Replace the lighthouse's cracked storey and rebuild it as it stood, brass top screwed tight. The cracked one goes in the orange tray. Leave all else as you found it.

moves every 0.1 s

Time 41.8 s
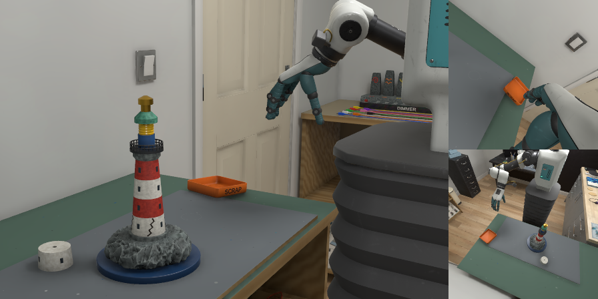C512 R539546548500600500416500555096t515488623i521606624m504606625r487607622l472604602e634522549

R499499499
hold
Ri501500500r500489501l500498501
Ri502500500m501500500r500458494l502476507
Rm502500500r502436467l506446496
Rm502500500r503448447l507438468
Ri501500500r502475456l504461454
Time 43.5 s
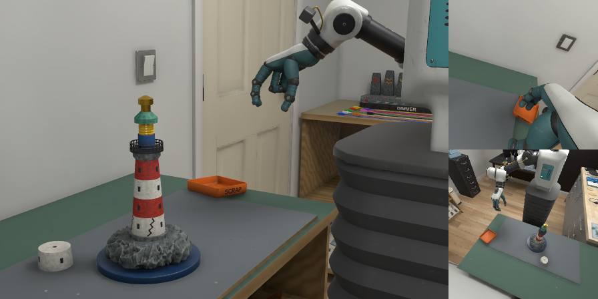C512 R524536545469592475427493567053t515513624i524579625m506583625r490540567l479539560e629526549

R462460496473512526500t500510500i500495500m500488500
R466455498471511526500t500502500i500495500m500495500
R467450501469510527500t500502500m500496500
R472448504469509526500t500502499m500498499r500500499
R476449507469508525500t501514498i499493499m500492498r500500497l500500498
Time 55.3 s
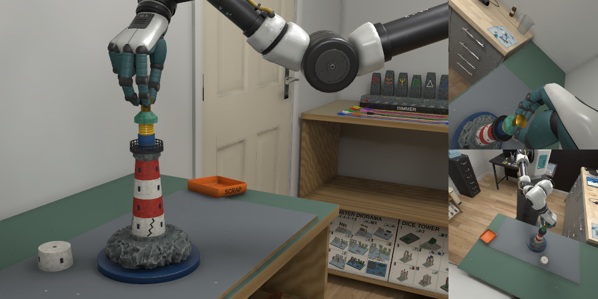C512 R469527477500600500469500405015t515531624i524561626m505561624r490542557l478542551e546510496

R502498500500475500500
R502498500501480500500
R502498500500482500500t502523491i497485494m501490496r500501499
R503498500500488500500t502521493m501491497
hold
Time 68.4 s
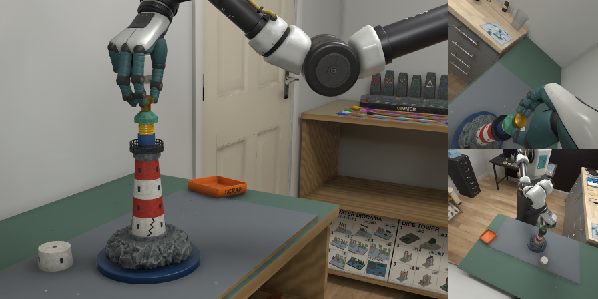C512 R468527477500600500449500414026t516526624i524566625m506567626r490542556l478542551e548516496

R502498498500553500500t499500500i500501500r500498503l500499501
R502498498500559500500r500499506l501498505
R502498499500559500500m500501500r500499505l501497505
R502498499501559500500r500500503l501498505
R502499499501561500500r500500502l500500503
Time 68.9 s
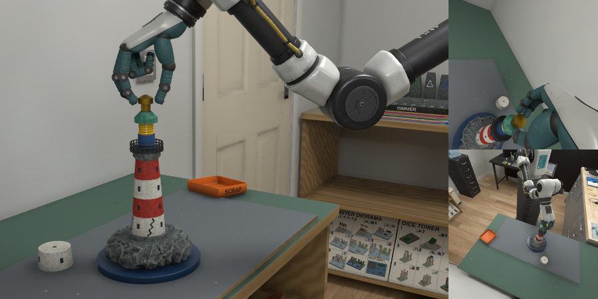C512 R469526477500600498400500499027t515526624i524567625m506568626r490540562l479539556e555527482

R501498498501561500500r500500502l500500503
R501498498502561499500r500500502
R501498498502558499500r500500502
R502498499502552500500r500500502l501500501
R502498499501546500500r500500502
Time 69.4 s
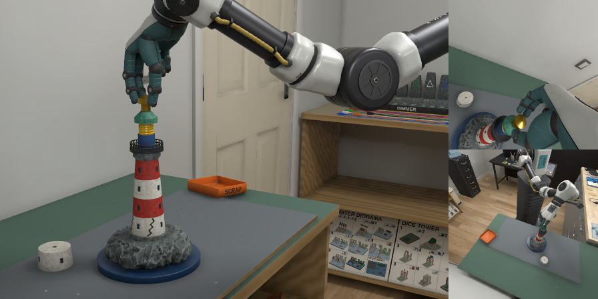C512 R469527477499600500448500586027t515526624i524567625m506568626r490540565l479539559e552515466

R502497499501537500500
R502497499500528500500
R502498499500522500500
R501498500500520500500
R502498500500516500500
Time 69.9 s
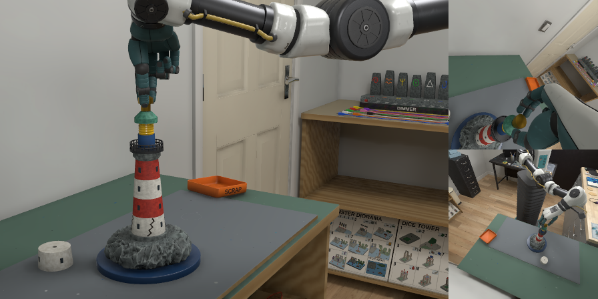C512 R468527477500600501498499600027t515526624i524567625m506568626r490540566l479539559e547496464

hold
R503498499500502500500
hold
hold
Rt500505500i500495500m500494500
R502499500499498500500
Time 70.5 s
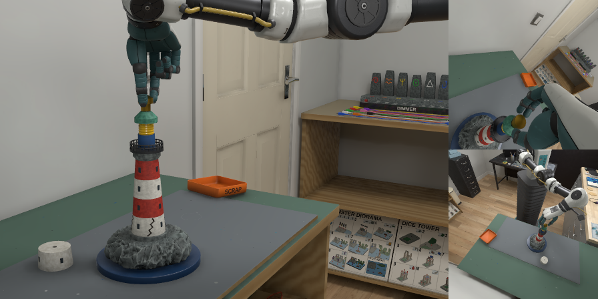C512 R469526477500600500505500600025t515526624i524567625m506567626r490540566l479539559e546491464

R502499500499495500500i500495500m500494500
R502499500500492500500t500499500i500497500m500499500
R502499499500485500500t500508498i499496499m500496498r500500499
R502499499500478500500t501517495i499493498m500493497r500500497l500500497
R502498499500471500500t501523492i498490496m500490495
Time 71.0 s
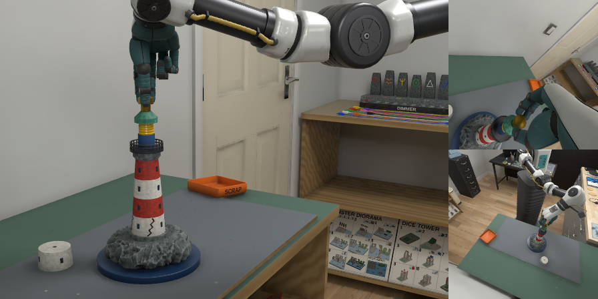C512 R469527477500600499484501599018t516529624i524563626m506562625r490540565l479539559e549503465

R502498500501463500500m500491496r500500497
R502498500500457500500i498489496m500490496r500500497l501501498
R502498500500451500500t501521493l501501498
R501498500500445500500r500500497l501501498
R501498500500441500500m499490496r500500497l500500498
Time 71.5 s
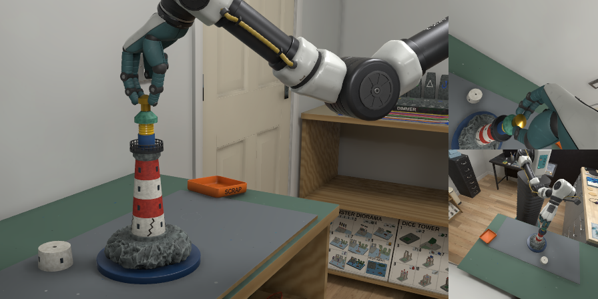C512 R469527477501600499418501557017t516530624i524563625m507562625r490540561l479540555e555523470

R501498500500440500500
R501498500500441500500t500521493r500501497l500500498
R501498500499439500500
R501498500499440500500
R502498500499440500500r500501499l500501499
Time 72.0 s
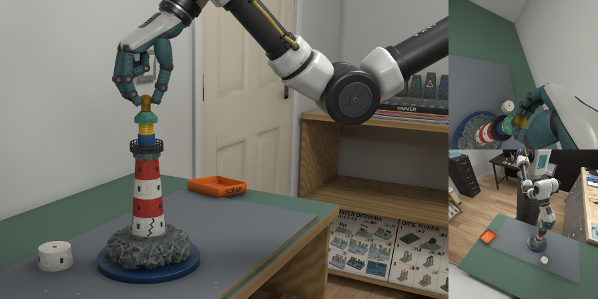C512 R469527477500600501411501454017t516530624i524563625m506562625r490541557l479540552e552525490

R502498499499444500500
R501498499499449499500
R502498499499455499500r499501499l500501499
R502498500499466499500
R502498500500475500500
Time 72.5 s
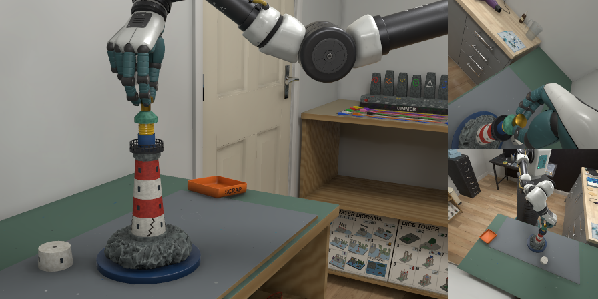C512 R468526477500600500476500403017t516531624i524563625m506562625r490542556l478542551e544507496

R502498500500479500500
R502498500500480500500
R502498499500487500500
hold
Rt499520493r500501500
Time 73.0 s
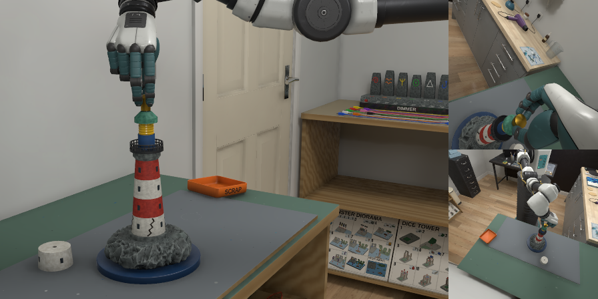C512 R468526477501600500503500400017t516531624i524563625m506562625r490542556l478542551e541492493

hold
Rt499517495i499491497m500492497
R502498500500507500500t500506498i500497499m500497499
R502498500500515500500t500499500i500501500m500501500r500499500
R502498500500519500500t500497500i499503500m500503500
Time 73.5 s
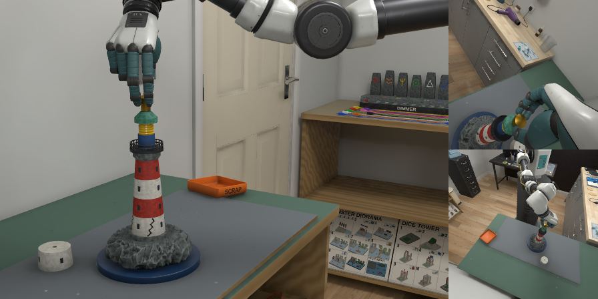C512 R468526477500600500490500401020t516529624i524564625m506563626r490542556l478542551e542499494

R502498499500524500500t500496500i499504500m500504500
R502499499500532500500
R503499499500537500500t500499500
R503498499500543500500m500501500r500500503l500498504
R502498498500552500500m500501500r500499504l500499503
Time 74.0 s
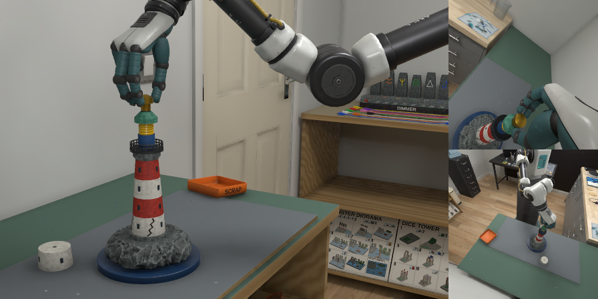C512 R469526478501600500431500428026t516526624i523567625m506567625r490542557l478541553e549518496

R502498498500558500500r500499507l501498506
R501498498501559500500t499500500l500500503
R501499499501559500500r500500504l500500503
R501499499501560500500m501500500r500500502l500500502
R502499499501561500500r500500502
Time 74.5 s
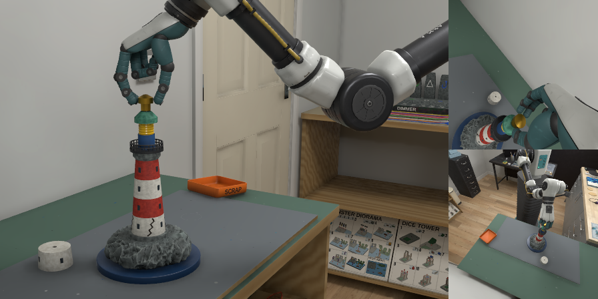C512 R469526477500600498403500526026t515526624i523567625m506567626r490541564l478540558e555527478

R502498498501560500500r500500502
R501498498502559499500l501500501
R501498499502553499500
R502498499501548499500l501499501
R502498499501539500500
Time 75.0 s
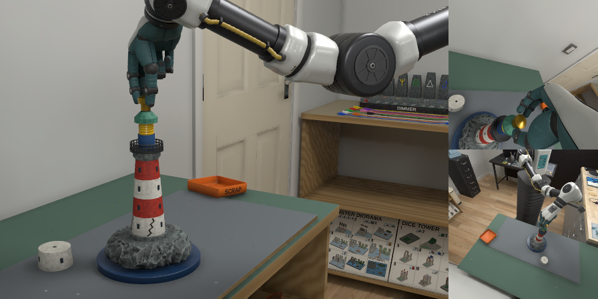C512 R469527477500600499466501594026t515526624i523567625m507567625r490541566l479539559e551512466

R502497499501529500500
R502498499500522500500
R502498499500519500500
R502498500500518500500
R502497500500512500500
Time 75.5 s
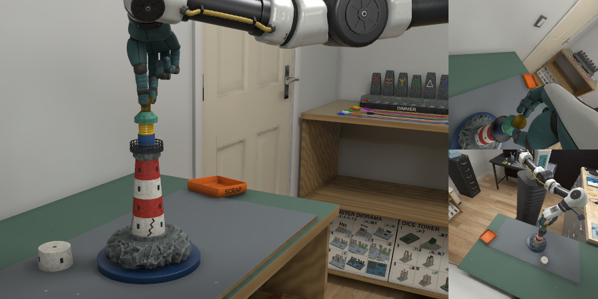C512 R469527477500600500504500600026t515526624i523567625m507567625r490541566l479539559e547493465

hold
R502498499500501501500
hold
R502498499500500500500
hold
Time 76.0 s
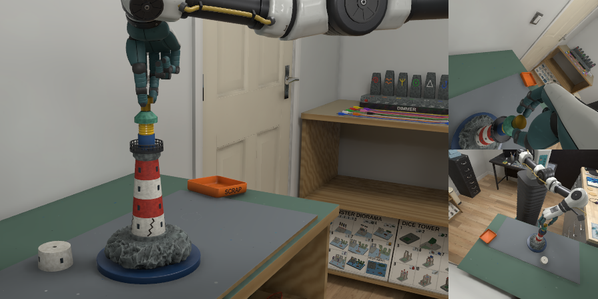C512 R468526477500600500506500600026t515526624i523567625m507567625r490541566l479539559e546489465

hold
hold
hold
R503499500500499500500t500504500i500495500m500494500
R504499500500498500500
R503499500500496500500t500504500i500495500m500494500
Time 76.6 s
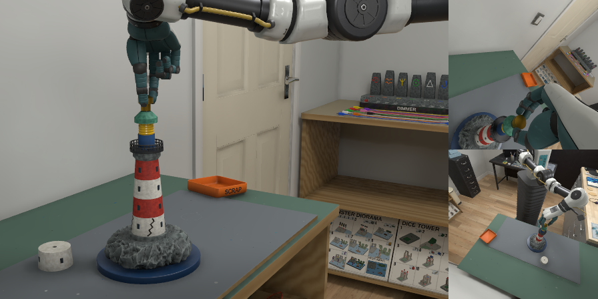C512 R469526477500600500504500600021t515528625i524564625m507563626r490541566l479539559e546491465

R503499499500492500500t500499500i500495500
R502498499500484500500t500504499i500498500m500497499
R502499499500477500500t501512497i499495498m499494497r500500498l500500499
R502499499500469500500t501521494i499492497m499491496r500500497l500500497
R502498499500462500500t501523493i498490497m499490496l501500497
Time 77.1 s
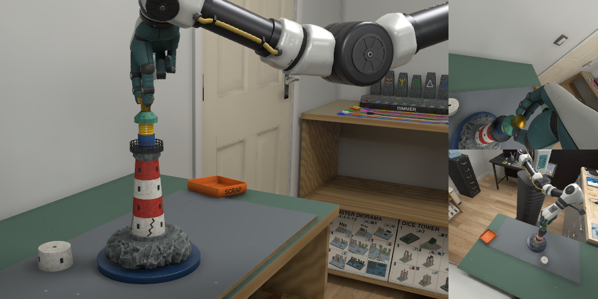C512 R469527477500600500465500594017t516529624i524562625m506561625r490541564l479539558e550508465

R502498500500456500500i498489497m500490496r500500497
R502498500500450500500i498489496r500500497l501501498
R502498500500444500500l500500498
R502498500500441500500r500500497l500500498
R502498500500440500500l500500498
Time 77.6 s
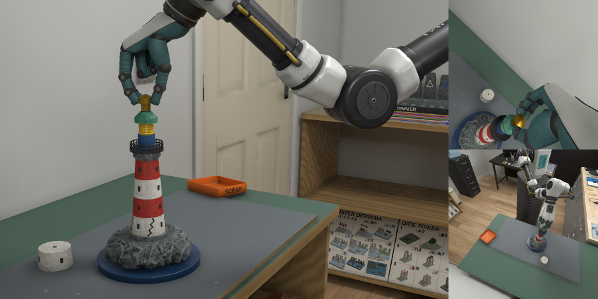C512 R469527477500600500403500525017t516530624i524563625m507561625r490540560l479539554e555525474

R502498499500439500500
R502498499499439500500t499520493i498488496r500501497l500501498
R502499499499440500500
R502499499499440499500
R503498499499445499500
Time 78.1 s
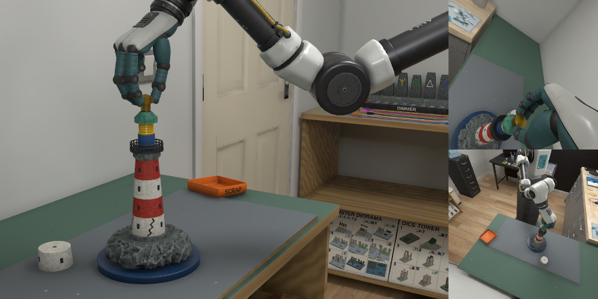C512 R468526477500600501432501426017t516530624i523563625m506562626r490541557l479540552e551522494

R503498500499450499500m499489495r499501499l500501499
R503498500499456499500
R503498500499467499500
R503498500499476499500
R503498500500481500500
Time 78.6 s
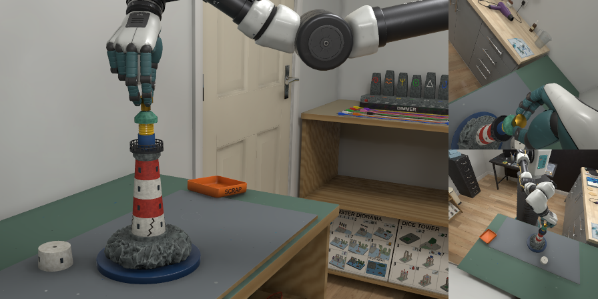C512 R468526477500600500489500401017t515530624i523563625m506561625r490542556l478541551e543503495

R502498500500482500500
R503498500500486500500
R503498500500493500500
R503498500501498500500
hold
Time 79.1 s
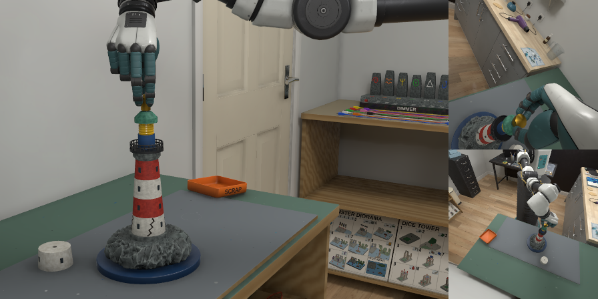C512 R468526477500600500505500400017t515530624i523563625m506562625r490542556l478541551e541491493

hold
R503498500500508500500t500510497i499494498m500494498
R503498500500515500500t501500500i500499500m500499500
R503498500500519500500t500498500i500502500m500502500
R503499500500523500500t500496500i500504500m500504500
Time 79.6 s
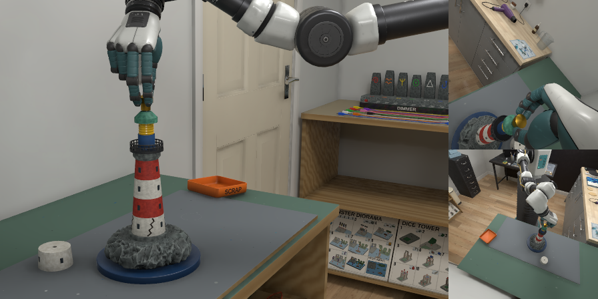C512 R469526477500600500484500401021t515528624i524564626m506564626r490542556l478541551e543502495

R502499500500531500500i500504500
R502498499500536500500t500498500
R502498499500541500500
R502498498500549500500
R502499498500557500500m500501500r500499501l500499501
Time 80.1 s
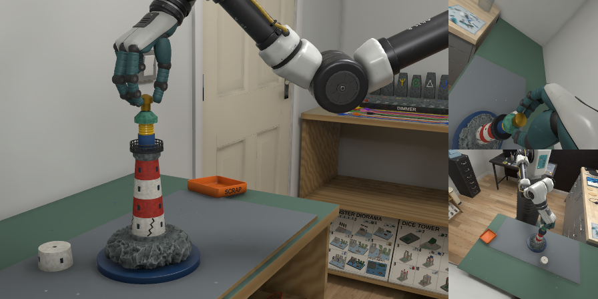C512 R469526478501600500421500439026t515526624i524568626m506566626r490542556l478541551e550521495

R502498498500560500500
R501498498501560500500r500500502l501498503
R501498498501561500500r500499505l501499505
R501499498501561500500
R502498499501561500500
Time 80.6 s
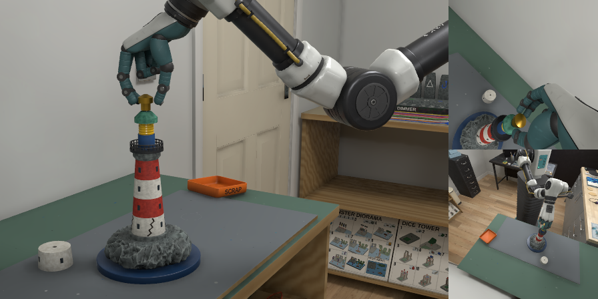C512 R469527477500600498409501542027t515526624i524568626m506567626r490540562l478539556e556526475

R502498499502560500500r500500502l500500502
R501497499502555499500r500500502
R501498498501548499500l500500502
R502497499501541500500r500500502
R502498499501532500500r500500502
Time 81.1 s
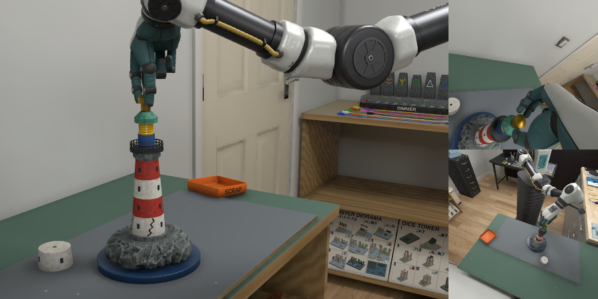C512 R469526477500600500475500597027t515526624i524568626m506567626r490540564l478539559e550509465

R502498499500523500500r500500502l501500501
R502498499500519500500
R501498500500519500500
R502497500500515500500
hold
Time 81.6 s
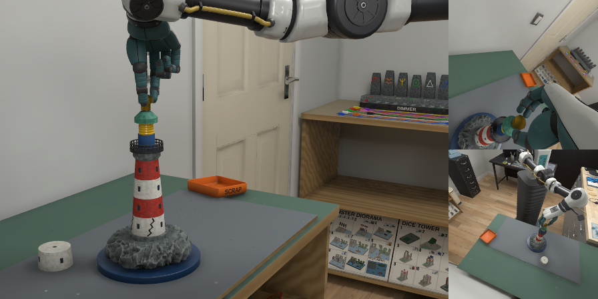C512 R469526477500600500506500600027t515526624i524568626m506567626r490540566l479539559e546490465

R503499499500502500500
hold
hold
hold
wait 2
R504497499
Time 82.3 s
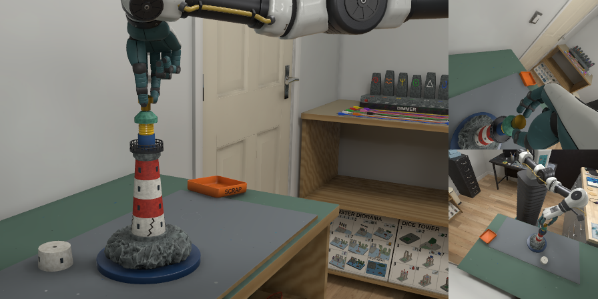C512 R469526477500600500507500600027t515526624i524568626m506567626r490540566l479539559e546489465

R504496499
R504497499
hold
hold
hold
R501499500500499501500t500505500i500494499m501494499
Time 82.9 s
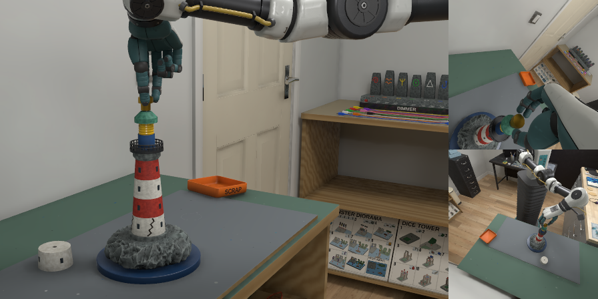C512 R469526477500600500507500600027t515526624i524568626m506567626r490540566l479539559e546490464

R499499500500497501500i500494499
R500499500500495500500i500495500m500494500
R501498499500493500500t501500500i500501500m499500500
R501499499500486500500t502508498i499498499m500497498r500500499l500500499
R502499499500478500500t502517495i499494498m500493497r500500497l500500497
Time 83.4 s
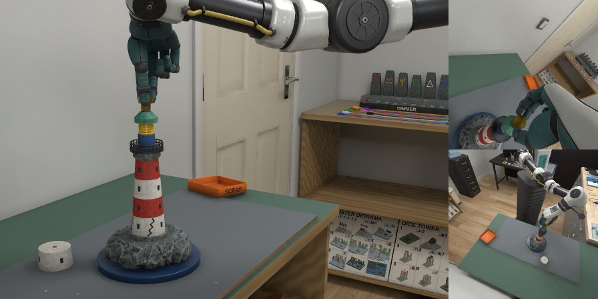C512 R468526477500600500494500600020t515528624i524564625m506563625r490540566l479539559e547498465

R502499500500470500500t502522493i499490497m500490496
R502498500500463500500t501520493r500500497
R502498500500459500500t501520493m500490496r500500497l501501498
R502498500500452500500l501501498
R501498500500445500500r500500497l501501498
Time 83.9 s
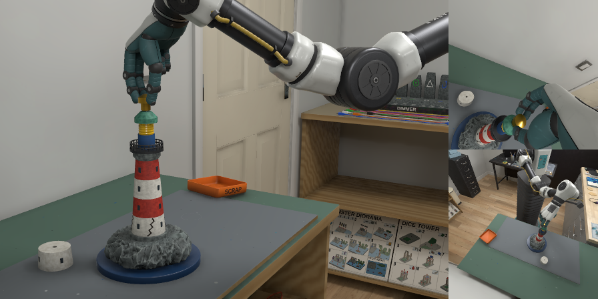C512 R469526477500600499432501573017t516530624i524563625m507562625r490540561l479540555e554519468

R501498500500442500500i498491497m499490496r500501497l500500498
R501498500500440500500
R501499500500439500500r500501497l500500498
R501499500499440500500
R501499499499440500500
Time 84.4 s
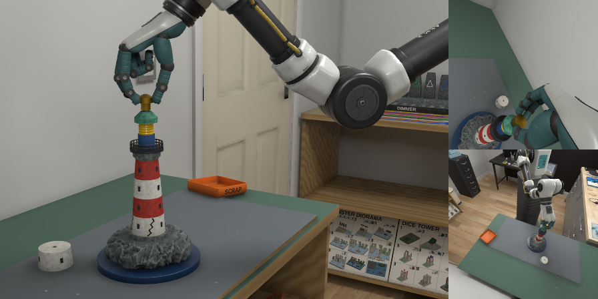C512 R469526477500600500403500476017t516530624i524563625m506561625r490541557l479540552e554526486

R501498499499439500500t499520493r500501499l500501499
R502498499499444499500
R502499499499449499500
R502498499499455499500r499501499l500501499
R502498499499466500500
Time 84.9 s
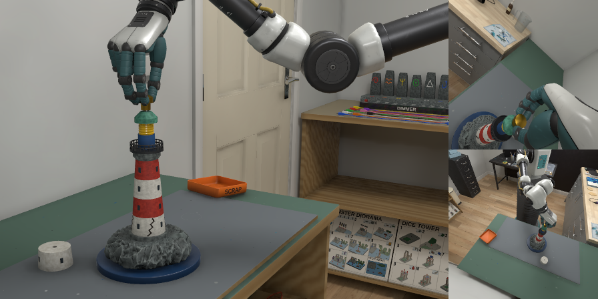C512 R469526477501600500465500406017t516530624i524563625m506562625r490542556l478542551e546510496

R502498500500477500500
R502498500500482500500
R502498500500483500500t498516495i499492498m500492497r500501500
R502498500500484500500t498513496i499494498m500493497
R502498499501489500500
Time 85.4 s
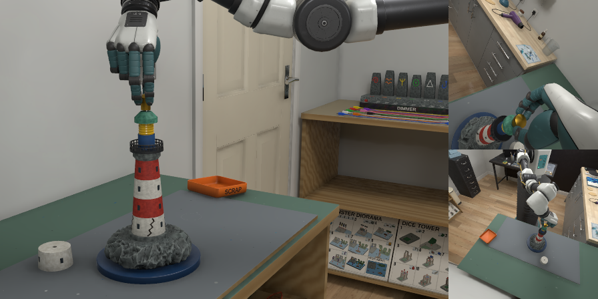C512 R468526477501600499500499400017t515530624i524563625m506562625r490543556l478542551e541493493

R502498499501495500500
hold
Rt498515496i499493498
Rt498513496
R502499500500506500500t499506499i499497500m500497499
